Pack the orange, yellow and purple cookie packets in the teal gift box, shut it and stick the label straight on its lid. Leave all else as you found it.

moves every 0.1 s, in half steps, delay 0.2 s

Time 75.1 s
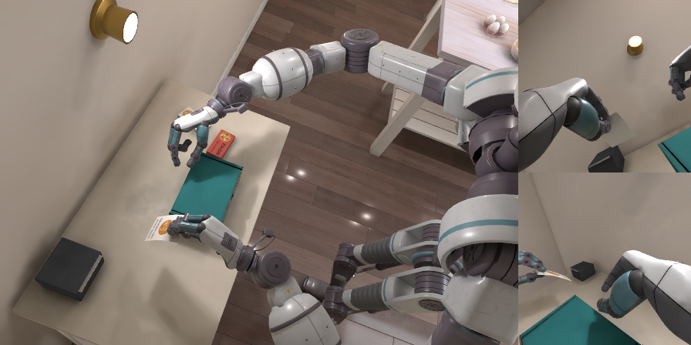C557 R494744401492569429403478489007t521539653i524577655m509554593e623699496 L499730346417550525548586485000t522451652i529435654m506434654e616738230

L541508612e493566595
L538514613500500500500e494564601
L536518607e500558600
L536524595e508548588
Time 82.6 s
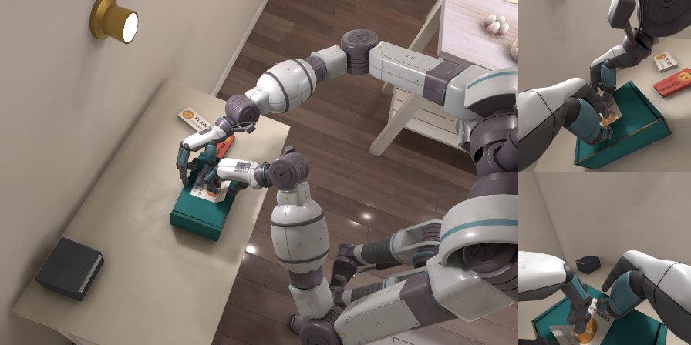C557 R501753392492569428403478490008t523537653i524577655m509554593e623700496 L523749385484599498595515474018t521462654i530423654m506423655e597759289

Rt488501499 L498502500
hold
Rt488501499 L500502498
L502500498
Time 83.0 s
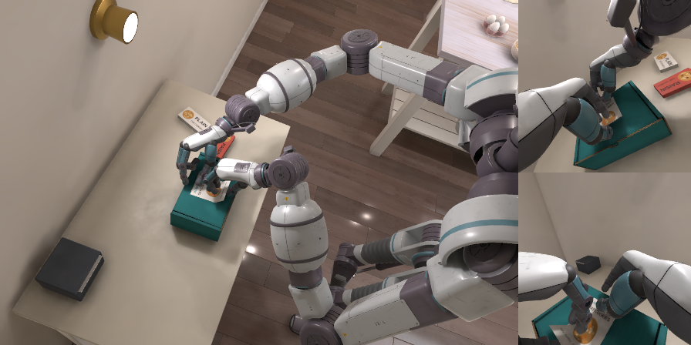C557 R501753392492569428403478490008t522538654i524577655m509554593e623700496 L523749385484599498595515474018t522462654i530423654m506423655e598759289

L505498497
Rt488501498 L507496496
Rt488502498 L505498495
hold
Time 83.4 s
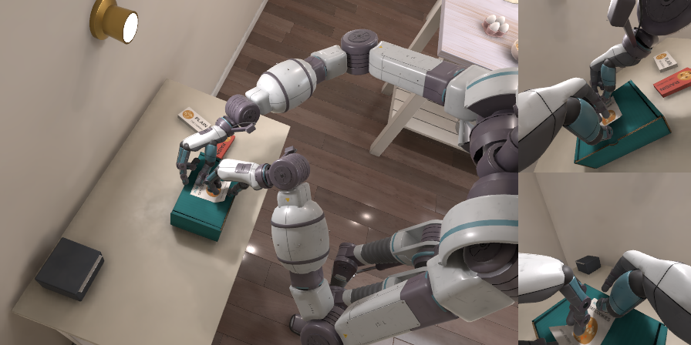C557 R501753392492569428403478490007t522538654i524577655m509554593e623700496 L524749384484599498595515474018t522462654i530423654m506423655e598759289

hold
Rt489500499
hold
hold
hold
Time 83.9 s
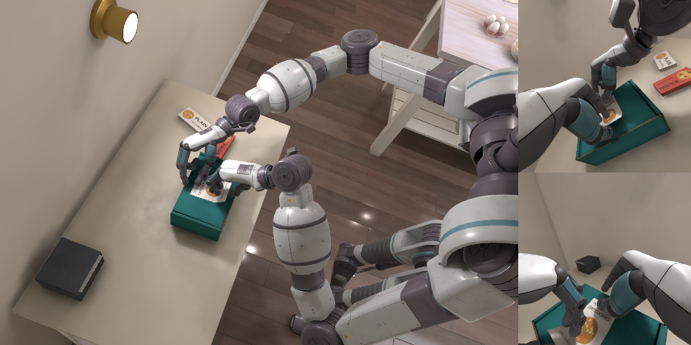C557 R501753392492569428403478490006t521540653i524577655m509554593e623700496 L525748384484599498595515474018t522462654i530423654m506423655e598759288

Rt489499499 L500492492503500504500
R496512503 L502484479504500507500
R496510503 L499480467507502515500
L490484463509504523500
R498510502 L481486459512506528500
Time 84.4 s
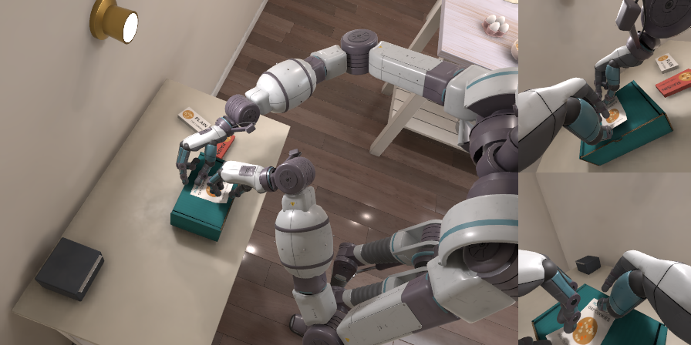C557 R501752392492569428403478490006t521539653i524577655m509554593e623700496 L525746381480598500595519475018t522462654i530423654m506423655e599759286

R498508502 L474490461514506530500
Rt491498500 L469492459517508531500
L466496462515508532500e545480409
R499510504 L452504463511506524500e525478425
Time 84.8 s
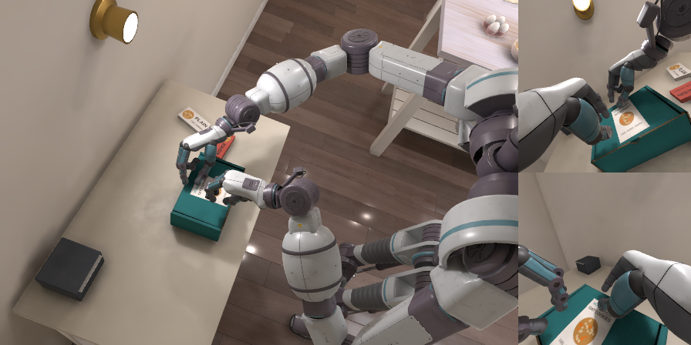C557 R501752392491569428403478490006t519540653i524577655m509554593e623700496 L520742373460591510587541474018t522462654i530423654m506423655e608758267

Rt493498500 L438518468507504515500e508480451
Rt494497500 L440534478e503488473
Rt495497500 L456542487e505494485
Rt495496500 L478542494e511500494
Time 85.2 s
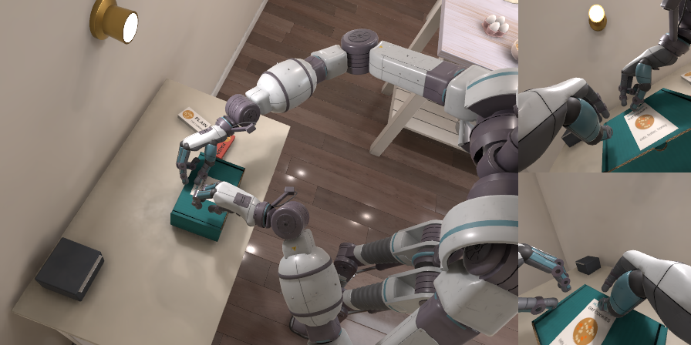C557 R501752392491569428403478490005t519540653i524577655m509554593e623700496 L511743367450585516581553473018t522462654i530423654m506423655e611755257

L493534497
L498518500
Rt495496500
Lt499504501
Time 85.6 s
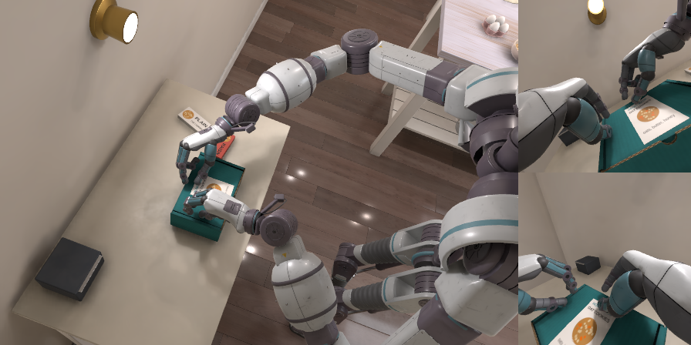C557 R501752392491569428403477490006t520540653i524577655m509554593e623700496 L507750366450585517581553474015t522458653i530423654m506423655e612754255

Rt497495500 Lt499505501
Lt499506501
R495510503t497495501 Lt499507501
R489508506
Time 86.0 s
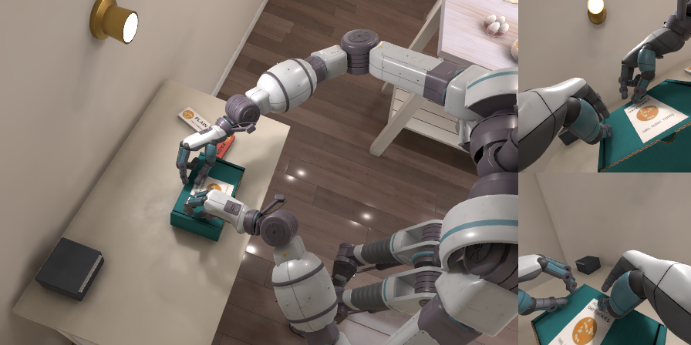C557 R501752392491569428403477490005t520540652i524577655m509554593e623700496 L507750366450585517581553474014t522457652i530423654m506423655e613754255

R487508507t496495501 Lt499508502
Lt499508502
Lt499509502
Rt494499500 Lt499510502
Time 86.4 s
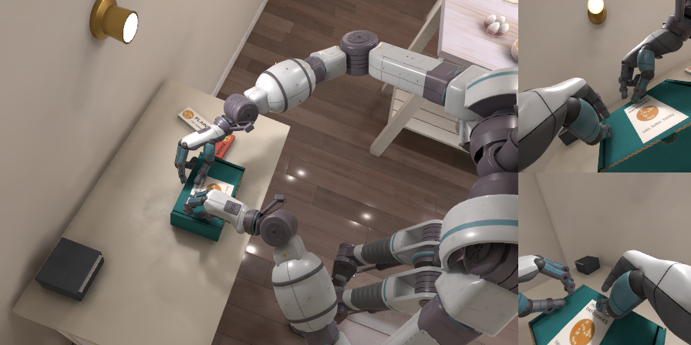C557 R500752393491569428403478490009t522536654i524577655m509554593e623701495 L507750366450585517581553474015t522458652i530423654m506423655e613754255

Rt494500500
R498508502 Lt499511502
R510510498t494501500 L496512501
R522510496 L496514501t499512503
R520510496t494499500
Lt499512503
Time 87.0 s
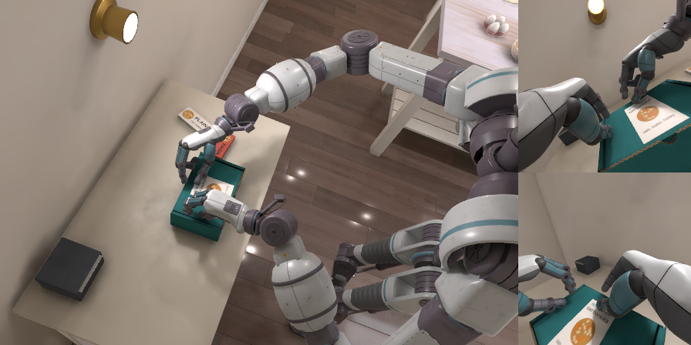C557 R501753392491569428403477490004t521542653i524577655m509554593e624700496 L507750366450585517581553474015t522459652i530423654m506423655e613754255

Rt496494501 Lt498513503
Rt497492501 Lt498514503
Lt498515502
R507508496t497491501
R521508492500502500500t498490502 Lt498516502
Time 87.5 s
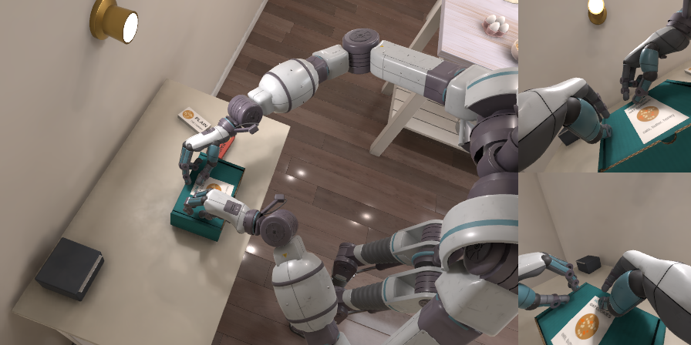C557 R503753392491569428403477490002t520543652i524577655m509554593e624700497 L507750366450585517581553474015t522458653i530423654m506423655e613754255

R536510488t498490502 Lt498516502
R550510486t498490502
R558510484502500498500t498490502 Lt498517503
R561510481 Lt498517503
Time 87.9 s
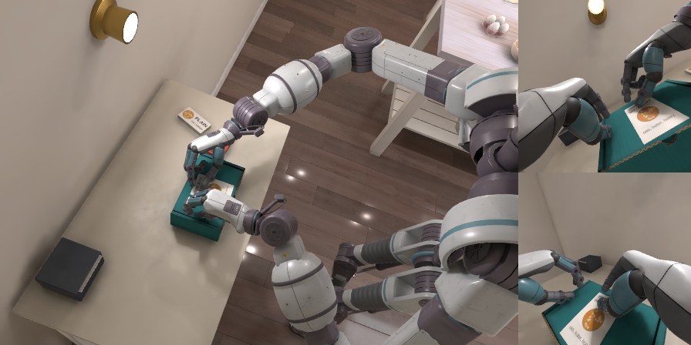C557 R508753391490569429403477491005t521541653i524577655m509554593e626699499 L507750366450585517581553474016t522459653i530423654m506423655e613754255

R560510484t497490501
R554510485t496491501 Lt498518503
R540508486t496492501
R521502483
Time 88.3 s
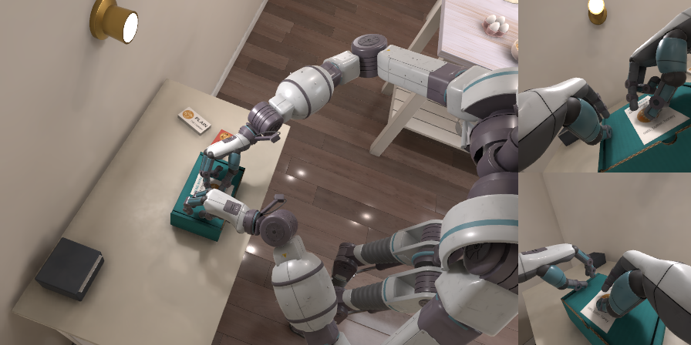C557 R520753387490570429403477491008t522537653i524577655m509554593e635706501 L507749366450585517580553474016t522460653i530423654m506423655e613754255

R503500477t496494501
R492502471 Lt498518502
R488506472t498498500 Lt498519502
R484512483t499500500
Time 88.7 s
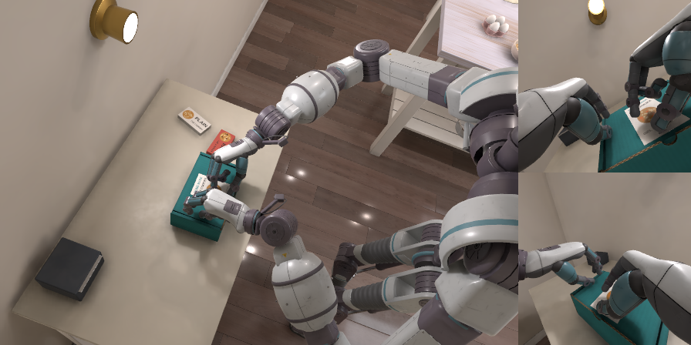C557 R523752384490570429403478491012t520533654i524577655m509554593e639710500 L507749366450585517580553474017t521460653i530423654m506423655e613754255

R476514495t499502500e482500491
R464512505t498503499e474486495
R451510512t497504499e466478495 Lt499519503
R440506516t495504499e458470492
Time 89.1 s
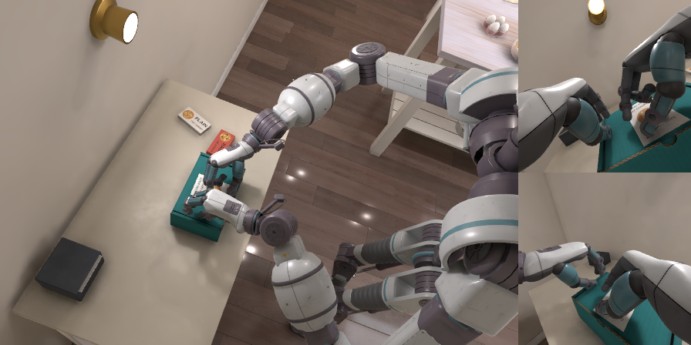C557 R521753381491570429403478491012t522533654i524577655m509554593e636711498 L507749366449585517580553474017t521460653i530423654m506423655e612754255

R434506518t495504499e451464492
R430506518e449460490 Lt499519503
R435506520e451462488
R439506519t495501499e456466487
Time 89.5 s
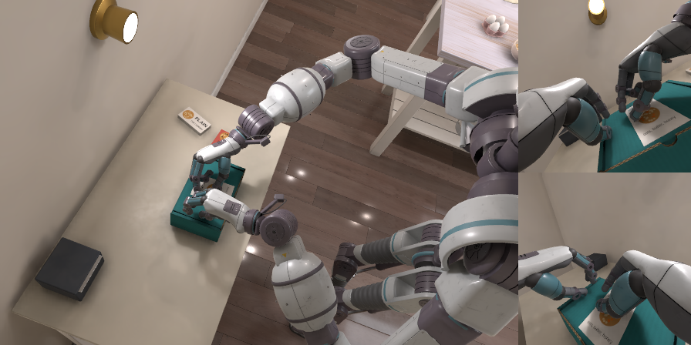C557 R510753383491569429403478491008t523538653i524577655m509554593e628705496 L506749366449585517580553474017t521461653i530423654m506423655e612754255

R455506528t494504499e474476495
R478506541t494502499e502486508 Lt500520503
R501508555e524498519
R512506561e538504525
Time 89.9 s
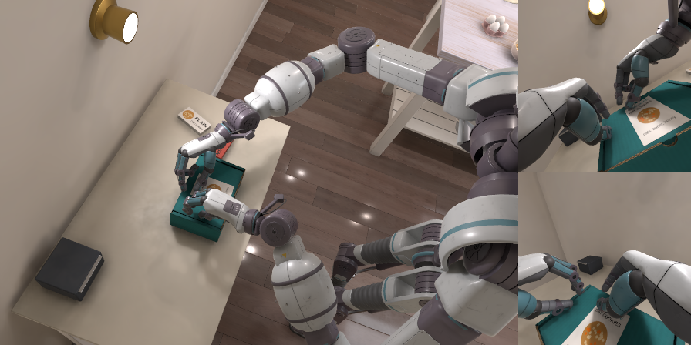C557 R500753387491569429403478491005t522540653i524577655m509554593e619697495 L506749366449585517580553474017t521460653i530423654m506423655e612754255

R524508548t496498501e540504524 Lt499519502
R535508523t496496501e534492526
R549508500t496494501e528482525
R558510486e528484525
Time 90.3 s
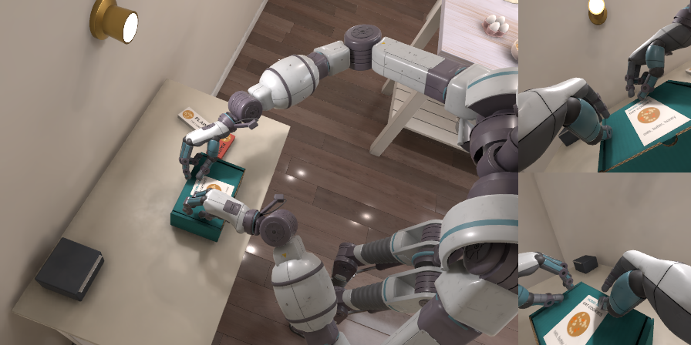C557 R503753397490570429403478491002t521544652i524577655m509554593e625697499 L506749366449585517580553474017t521461653i530423654m506423655e612754255

R564508483t497491502
R566510482t497491502
R562510485t498490502
R556510484
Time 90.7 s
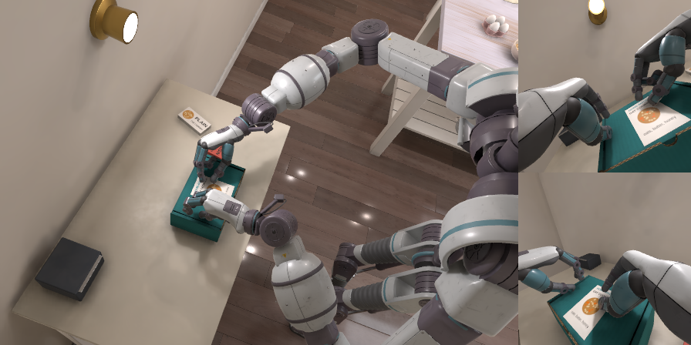C557 R516753395490570429403477491003t520542652i524577655m509554593e634696504 L506749366450585517580553474017t521461653i530423654m506423655e612754255

R538510488t498490502
R519508492 Lt500518503
Rt497491502
R500508500t497491502
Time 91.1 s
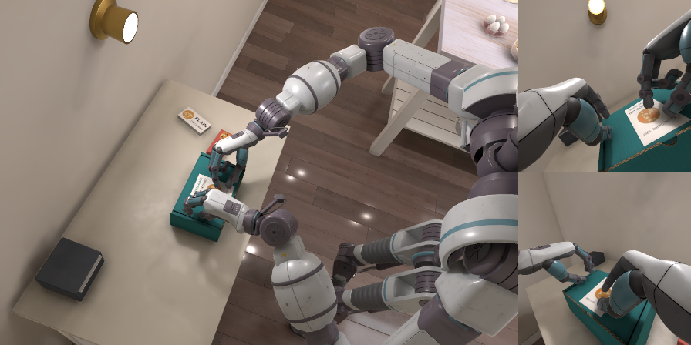C557 R524753392490570429403477491005t521540653i524577655m509554593e640702505 L506749366449585517580553474018t521461653i530423654m506423655e612754255

L498518502
R500506500t497490501i499502500 L498514502t500521503i500497501m500497500
R502486500t497486501i499505500 L498494500t500525502i500493501m500494500
R505464505500504500500t498482501i499508500 L497472495500502500500t500530501i500490500m500491500
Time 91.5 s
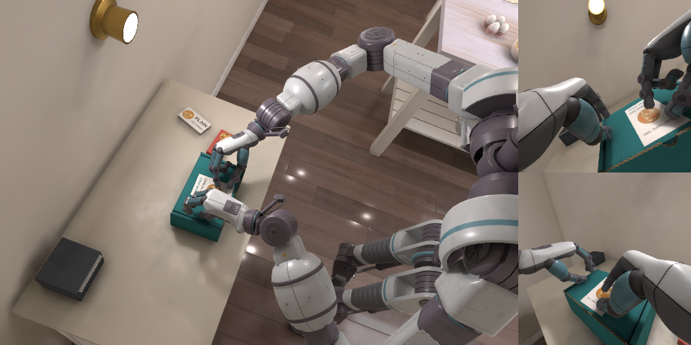C557 R525753392490570429403477491007t522538654i524577655m509554593e641701505 L506749366449585517580553474018t521461653i530423654m506423655e612754255

R522448528498514498500t499485500i499510500 L490454471501512506500t500533500i500489500m500489500
R543448552495526497500t502494499i499511500 L482446444504524509500t500525497i500489500m500489500
R560454571495534495500t502497499i499511500 L476446421507532513500t500500499i500489500m500489500e484392354
R564460575494538493500t502498499i499510500 L475450417509536514500t500489500i500492500m500492500e489372349
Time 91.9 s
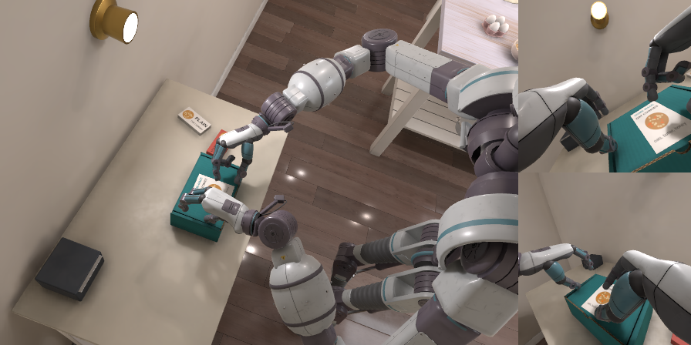C557 R528744398485569429402479500031t520520654i522589655m509554593e651705508 L504742361448583521577556468065t522495654i530410655m506410655e609747246

R563464579494538493500i499506500 L474460422509534513500t500486500
R561466577494538493500e609504514 L476466433508530511500
R556470572495536495500e595492513 L482476451506522507500
R550474563495532495500e580488510 L487484466503516505500
